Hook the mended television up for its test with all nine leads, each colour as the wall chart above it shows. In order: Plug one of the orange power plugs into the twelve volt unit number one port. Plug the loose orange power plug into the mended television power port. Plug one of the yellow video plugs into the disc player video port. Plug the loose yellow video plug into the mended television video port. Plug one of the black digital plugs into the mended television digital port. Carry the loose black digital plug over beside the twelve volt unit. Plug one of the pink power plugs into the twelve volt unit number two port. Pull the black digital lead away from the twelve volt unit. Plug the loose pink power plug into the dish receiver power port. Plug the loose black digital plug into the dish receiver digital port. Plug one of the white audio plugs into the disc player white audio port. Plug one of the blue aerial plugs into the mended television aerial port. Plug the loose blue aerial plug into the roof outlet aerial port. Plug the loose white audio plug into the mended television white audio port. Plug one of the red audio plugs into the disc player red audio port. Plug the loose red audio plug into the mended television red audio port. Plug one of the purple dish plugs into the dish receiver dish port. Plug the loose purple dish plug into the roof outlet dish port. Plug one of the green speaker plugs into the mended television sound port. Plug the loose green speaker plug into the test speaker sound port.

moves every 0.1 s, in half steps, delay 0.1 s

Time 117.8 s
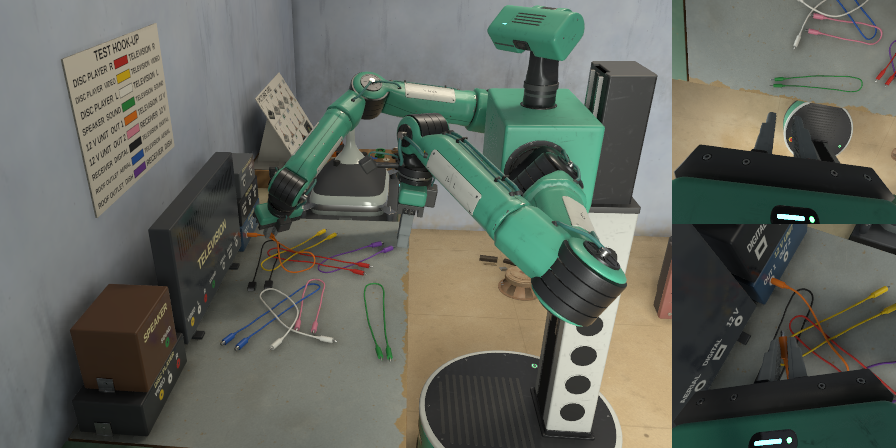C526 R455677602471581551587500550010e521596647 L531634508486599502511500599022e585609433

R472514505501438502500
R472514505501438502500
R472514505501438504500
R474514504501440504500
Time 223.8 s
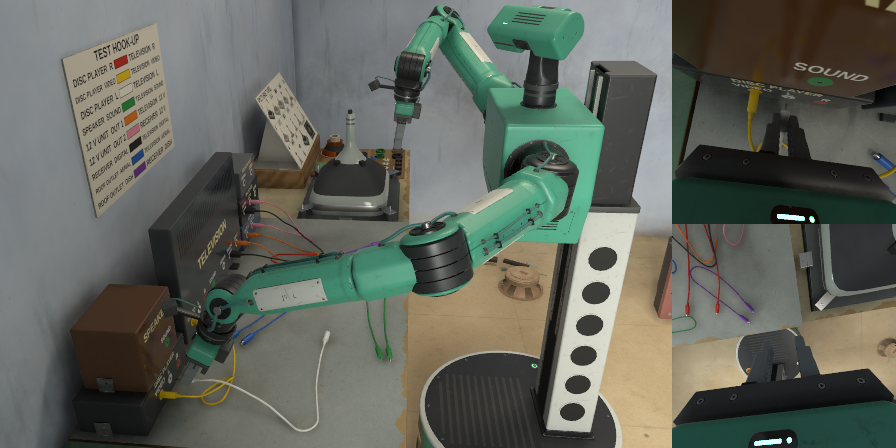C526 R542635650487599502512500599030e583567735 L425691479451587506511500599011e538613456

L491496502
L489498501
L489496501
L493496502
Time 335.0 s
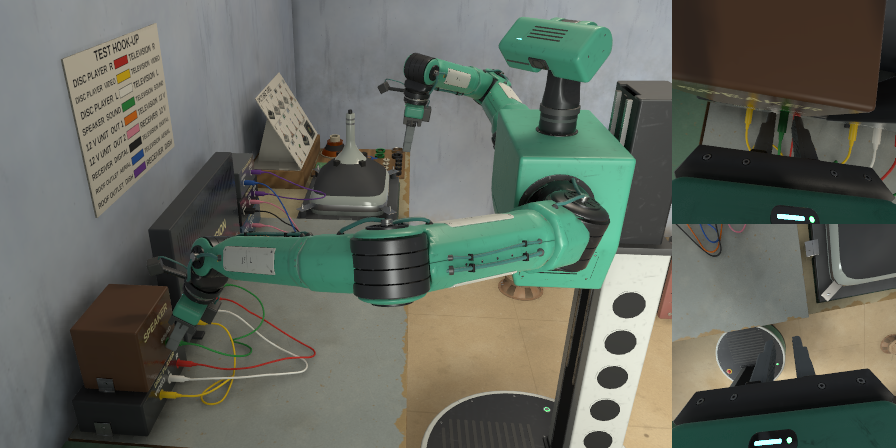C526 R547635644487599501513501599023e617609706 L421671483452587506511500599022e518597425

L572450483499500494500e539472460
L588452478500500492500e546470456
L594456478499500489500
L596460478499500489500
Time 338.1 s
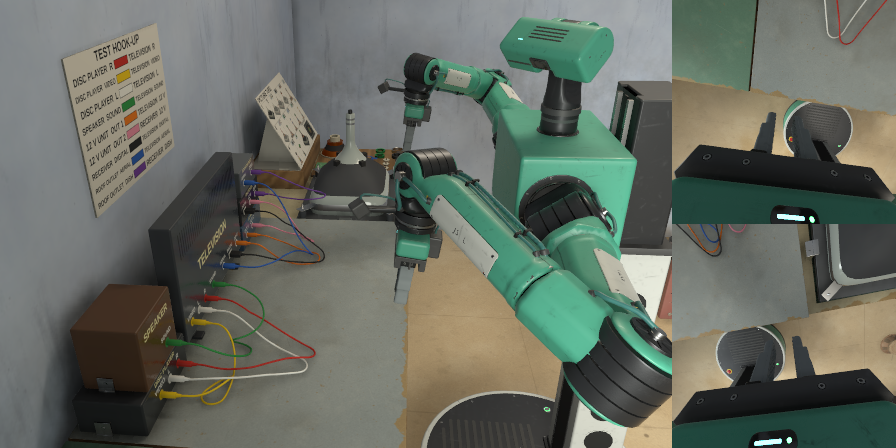C526 R548635644486599501513500599023e617609706 L525633460486599502512500599022e579608384

done
